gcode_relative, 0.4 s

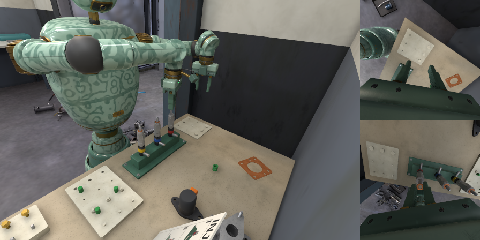R 419 92 211, 0 0 -100, 42 -91 0, 17. L 428 307 231, 0 0 -100, 95 31 0, 45. Base. Camera 843 -406 543, -52 68 -52, 77 63 6

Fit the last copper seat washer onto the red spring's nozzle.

T1 G91 G1 X0.7 Y0.2 Z-8.1 A0.0 B0.0 C0.0 S13.1
